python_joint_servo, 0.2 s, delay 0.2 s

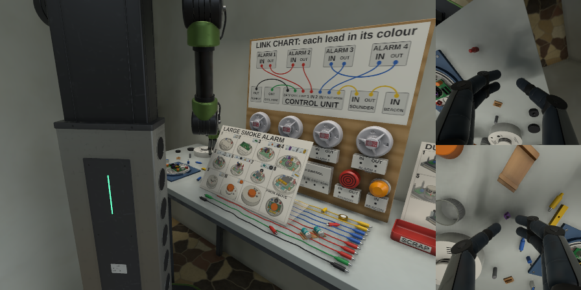R joints -1 6 86 -11 -58 -166, 554 -231 57, -8 -3 -100, -98 19 8, 24, tips 0 -21 146, 12 20 147, -12 20 147. L joints -12 12 84 -19 -65 -144, 589 141 94, -5 -5 -100, 94 35 -7, 26, tips 0 22 145, 12 -21 147, -12 -21 147. Torso joints 738. Base. Camera -735 -308 474, 96 4 -27, 5 -100 1
right.servo_j([-0.023, 0.109, 1.496, -0.184, -1.007, -2.894])
right.gripper.move(0.024)
right.move_thumb(0.000, -0.021, 0.146)
right.move_index(0.012, 0.020, 0.147)
right.move_middle(-0.012, 0.020, 0.147)
left.servo_j([-0.203, 0.215, 1.467, -0.330, -1.134, -2.517])
left.gripper.move(0.026)
left.move_thumb(0.000, 0.022, 0.145)
left.move_index(0.012, -0.021, 0.147)
left.move_middle(-0.012, -0.021, 0.147)
torso.move(0.738)
base.move(0.000, 0.000, 0.000)

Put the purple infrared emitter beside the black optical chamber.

right.servo_j([-0.098, 0.088, 1.445, -0.387, -0.915, -2.778])
right.gripper.move(0.015)
right.move_thumb(0.000, -0.018, 0.146)
right.move_index(0.012, 0.017, 0.147)
right.move_middle(-0.012, 0.017, 0.147)
left.servo_j([-0.204, 0.214, 1.468, -0.332, -1.133, -2.515])
